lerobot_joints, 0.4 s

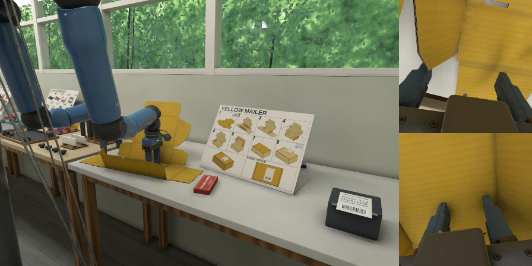R joints -20 9 86 0 -95 -81, 469 -73 15, 0 0 -100, 98 18 0, 50. L joints -4 4 96 -1 -101 -77, 455 192 37, -1 2 -100, -99 -15 1, 94. Torso joints 736. Base. Camera -317 -830 405, 82 53 -23, 55 -84 1
{"right_j1.pos": -20.1, "right_j2.pos": 9.3, "right_j3.pos": 85.6, "right_j4.pos": 0.0, "right_j5.pos": -94.8, "right_j6.pos": -80.5, "right_grip.pos": 53, "left_j1.pos": -4.4, "left_j2.pos": 3.8, "left_j3.pos": 96.4, "left_j4.pos": -1.3, "left_j5.pos": -101.1, "left_j6.pos": -77.2, "left_grip.pos": 100, "t1.pos": 735.7, "forward.pos": 0.0, "left.pos": 0.0, "turn_left.pos": 0.0}

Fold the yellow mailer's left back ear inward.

{"right_j1.pos": -20.0, "right_j2.pos": 9.0, "right_j3.pos": 84.1, "right_j4.pos": 0.0, "right_j5.pos": -93.3, "right_j6.pos": -80.9, "right_grip.pos": 53, "left_j1.pos": -3.4, "left_j2.pos": 0.1, "left_j3.pos": 100.2, "left_j4.pos": 6.7, "left_j5.pos": -99.3, "left_j6.pos": -80.5, "left_grip.pos": 100, "t1.pos": 734.9, "forward.pos": 0.0, "left.pos": 0.0, "turn_left.pos": 0.0}
